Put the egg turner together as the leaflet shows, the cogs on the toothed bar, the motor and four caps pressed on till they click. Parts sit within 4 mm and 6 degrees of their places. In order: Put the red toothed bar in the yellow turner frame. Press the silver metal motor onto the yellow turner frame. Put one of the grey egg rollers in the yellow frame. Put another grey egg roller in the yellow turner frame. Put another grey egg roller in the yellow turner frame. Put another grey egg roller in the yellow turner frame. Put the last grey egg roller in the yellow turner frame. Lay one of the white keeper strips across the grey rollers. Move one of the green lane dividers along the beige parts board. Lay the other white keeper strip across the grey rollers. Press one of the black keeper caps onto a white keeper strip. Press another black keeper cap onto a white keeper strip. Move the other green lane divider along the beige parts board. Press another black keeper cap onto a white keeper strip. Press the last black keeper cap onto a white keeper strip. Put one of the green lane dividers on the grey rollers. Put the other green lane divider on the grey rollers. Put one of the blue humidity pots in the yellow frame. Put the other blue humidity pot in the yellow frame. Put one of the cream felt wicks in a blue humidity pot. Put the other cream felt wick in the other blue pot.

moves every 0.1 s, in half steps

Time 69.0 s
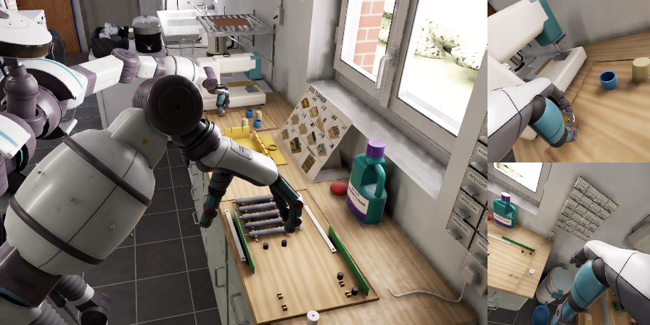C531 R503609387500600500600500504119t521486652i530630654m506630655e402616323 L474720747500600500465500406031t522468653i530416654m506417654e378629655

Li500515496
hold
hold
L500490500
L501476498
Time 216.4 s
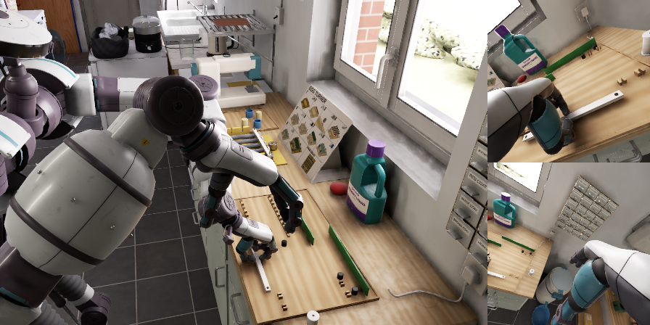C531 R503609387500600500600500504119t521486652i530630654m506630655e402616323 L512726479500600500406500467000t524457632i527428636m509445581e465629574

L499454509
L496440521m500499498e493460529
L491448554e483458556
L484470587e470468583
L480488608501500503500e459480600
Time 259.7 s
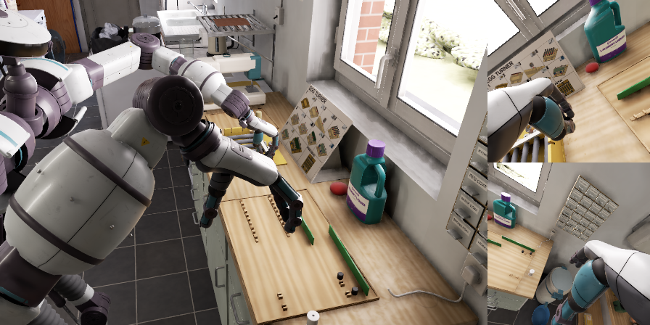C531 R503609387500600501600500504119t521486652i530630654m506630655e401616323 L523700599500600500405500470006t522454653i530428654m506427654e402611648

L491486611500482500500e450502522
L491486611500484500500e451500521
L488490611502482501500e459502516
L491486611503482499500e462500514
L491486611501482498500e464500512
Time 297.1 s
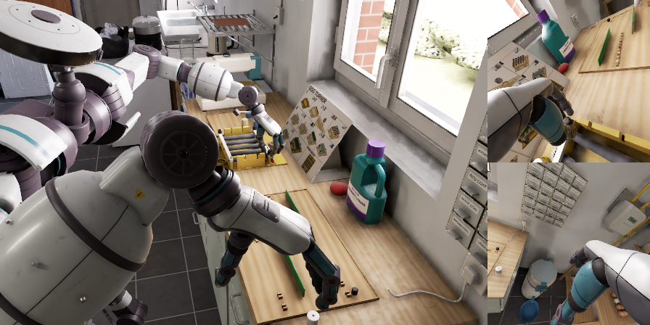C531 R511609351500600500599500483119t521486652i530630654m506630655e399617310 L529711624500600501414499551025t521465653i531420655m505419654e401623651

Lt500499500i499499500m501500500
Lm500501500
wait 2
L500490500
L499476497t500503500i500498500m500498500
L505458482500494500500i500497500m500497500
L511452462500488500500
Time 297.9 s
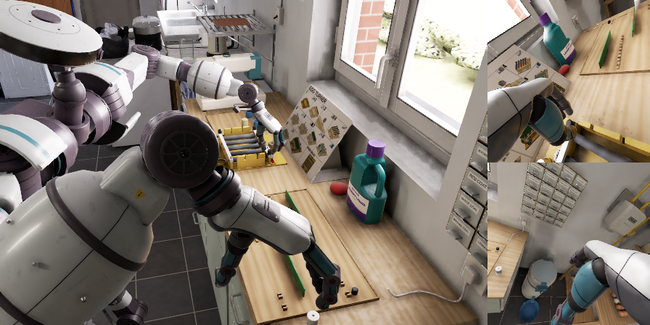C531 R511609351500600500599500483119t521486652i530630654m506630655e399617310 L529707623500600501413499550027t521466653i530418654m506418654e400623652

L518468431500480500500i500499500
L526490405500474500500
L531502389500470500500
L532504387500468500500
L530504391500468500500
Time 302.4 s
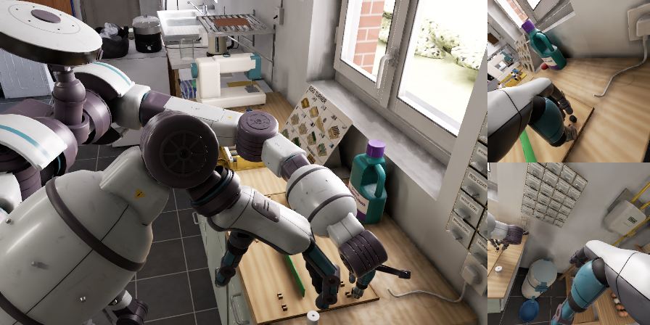C531 R511609351500600500599500483119t521486652i530630654m506630655e399617310 L580714442500600500473500404029t521466653i530417654m506417654e511632506

L508524524
L508530524
L506532516
L503524507
L500512500
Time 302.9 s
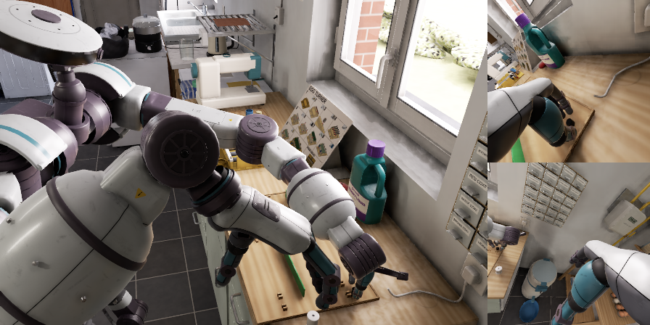C531 R511609351500600500599500483119t521486652i530630654m506630655e399617310 L582720446499600500473500404029t521466653i530417654m506417654e510636509

L500504500
hold
hold
hold
L500504500
hold
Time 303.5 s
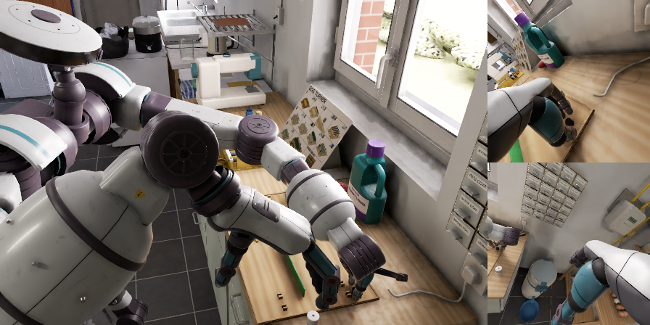C531 R511609351500600500599500483119t521486652i530630654m506630655e399617310 L582721446500600500473500404029t521466653i530417654m506417654e510636509

L500506500
L500506500
L500508500
L500500500
Lt500501501
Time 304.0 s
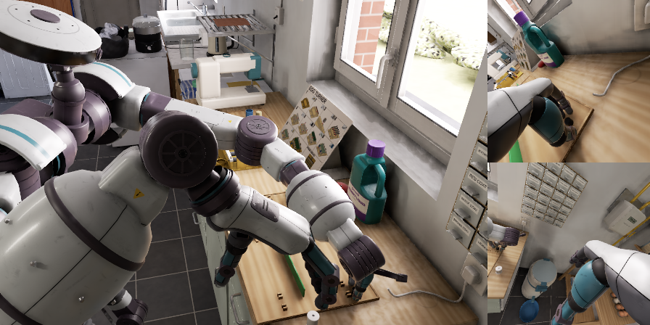C531 R511609351500600500599500483119t521486652i530630654m506630655e399617310 L582722446500600500473500404028t521466653i530417654m506417654e510637509

hold
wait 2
Lt501501500
hold
L499500502
Lt500496500i500503500m500502500
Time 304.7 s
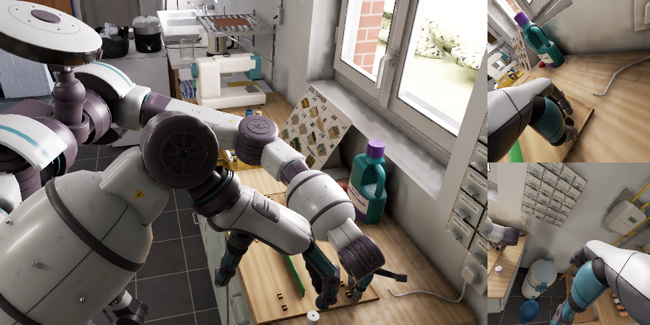C531 R511609351500600500599500483119t521486652i530630654m506630655e399617310 L582721446500600500473500404029t522467653i530417654m506417654e510637509

L499498502499498497500t500495500i500504500m500504500
Lt500495500i500504500m500504500
L500500500500500500500t500495500i500505500m500504500
Lt500496500i500505500m500504500
Lt500495500i500505500m500504500
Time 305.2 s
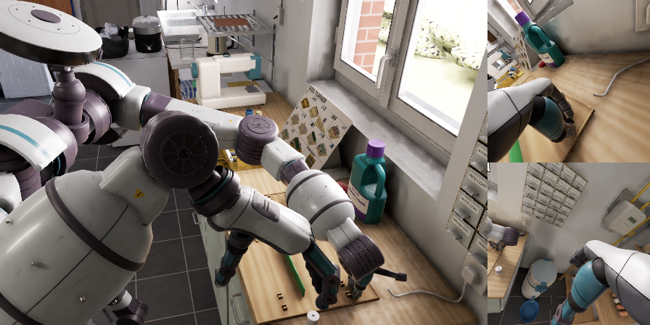C531 R511609351500600500599500483119t521486652i530630654m506630655e399617310 L582721446500600500473500404015t522459653i530425655m506423654e510637509

Lt500495500i500505500m500504500
Lt500495500i500505500m500504500
Lt500498500i500505500m500505500
Lt500497499i500502499m501500500
Lt500492497i500504498m500501499
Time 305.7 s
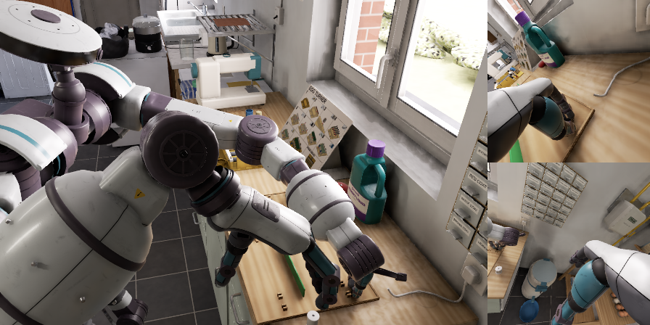C531 R511609351500600500599500483119t521486652i530630654m506630655e399617310 L582721446500600500473500404009t522457654i530429655m506426655e510637509

Lt501486495i500506497m500502498
Lm500504498
Li499507498m501505498
hold
hold
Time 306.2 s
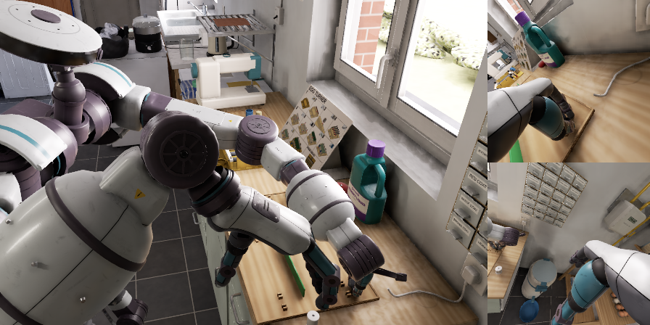C531 R511609351500600500599500483119t521486652i530630654m506630655e399617310 L582721446500600500473500404006t522454653i530429654m506425654e510637509

L500490500
L499476502
L496452509
L490440520500498500500
L473450549500496500500e514468571
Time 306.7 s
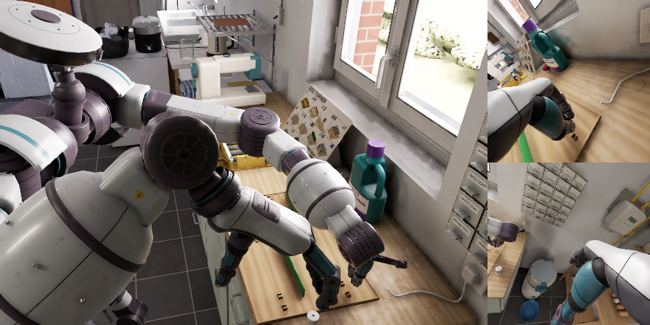C531 R511609351501600501599500483119t521486652i530630654m506630655e399617310 L580711449501600500474500403006t522454653i530430654m506425654e512632514

L457474577499496502500e512478603
L450488596499494502500e511470616
L448492600501494503500e505462610
L446494598501494503500e500452603
L445494596501494503500e495452597
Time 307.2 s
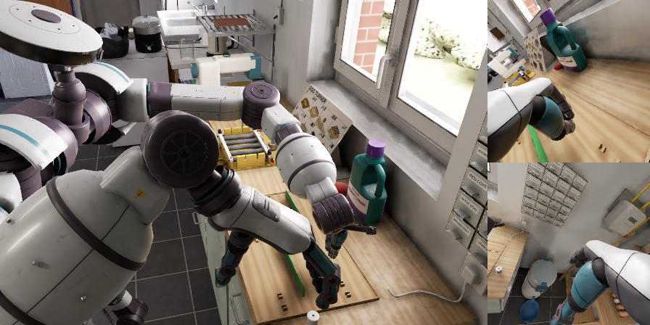C531 R511609351501600500599500483119t521486652i530630654m506630655e399617310 L567708473502600499478500402006t522454653i530430654m506425654e514623542

L447494597501494503500e489464598
L446496598501492506500e484482599
L445496600500492504500e478490600
L448496600501494503500e474490600
L448494600501494503500e469490596
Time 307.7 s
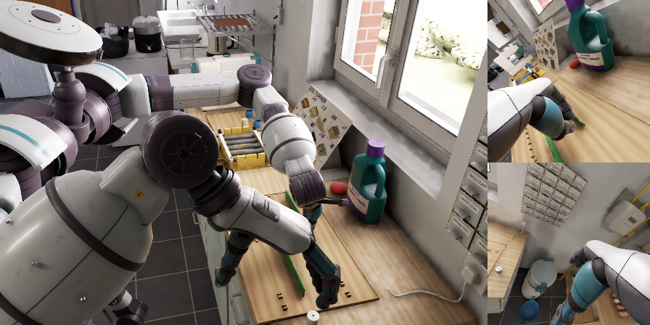C531 R511609351501600500599500483119t521486652i530630654m506630655e399617310 L553707498501600499484500401006t522454653i530430654m506425654e509617568

L446496598501494503500e465494594
L447494597501494503500e461492594
L444498597501494503500e457494589
L447496597501494503500e451494590
L449492598502494501500t500490497m500506497e447492590
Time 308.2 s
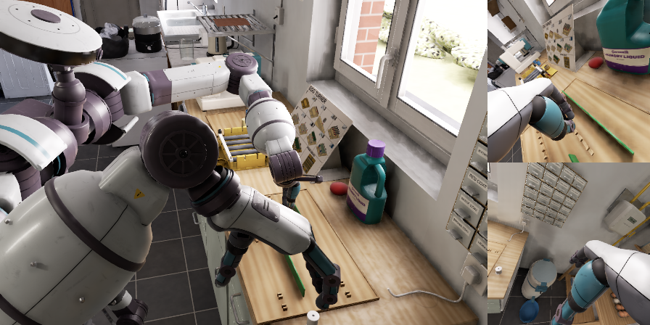C531 R511609351501600501599499483119t521486652i530630654m506630655e399616310 L539705523501600499489499401005t522454652i529431654m506425654e498615593

L446496598502492501500e443496589
L447494597502492501500e436496587
L447494597501494503500e431496584
L445494596501494503500e426498581
L445496596502494501500e422500580
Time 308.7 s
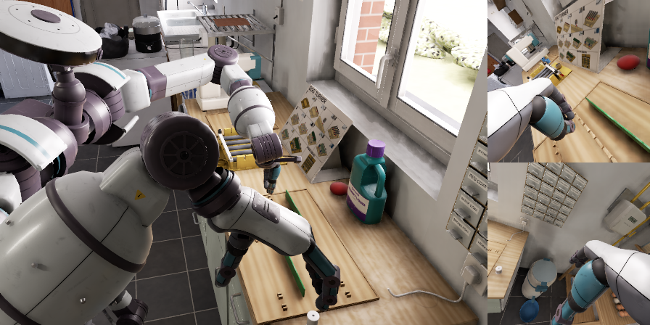C531 R511609351500600501599500483119t521486652i530630654m506630655e399617310 L525704548500600499495499400005t522454653i529431654m505426654e481615615

L447492597502494501500e414498578
L447496597502494501500e410500577
L450494596500494500500
L445498596501494503500
L447490597500494500500
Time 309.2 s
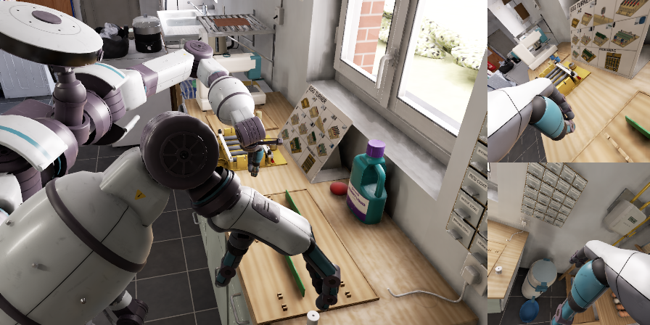C531 R511609351501600501599499483119t521486652i530630654m506630655e399617310 L511702573500600499499499400005t522454653i529431654m505426654e456615635

L445494596500494500500
L445496596502494501500
L448494595502494501500
L447494597502494501500
L447494597500494500500
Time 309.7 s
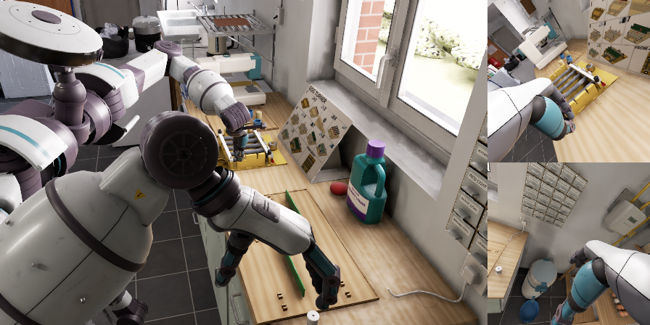C531 R511609351501600501599500483119t521486652i530630654m506630655e399617310 L497700598499600499505499400005t522454653i529431654m505426654e424619648

L449496593501494498500
L456508579
L466524559502496501500
L482530531
L496526509
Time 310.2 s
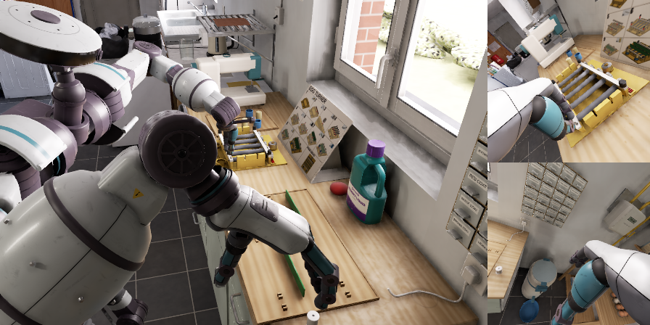C531 R511609351501600500599500483119t521486652i530630654m506630655e399617310 L488704614499600499508499400005t522454653i529431654m505426654e402620652

L501516498
hold
L500500500t499495499i500502499
Lt499500500i500499500m500503499
Lt499501500
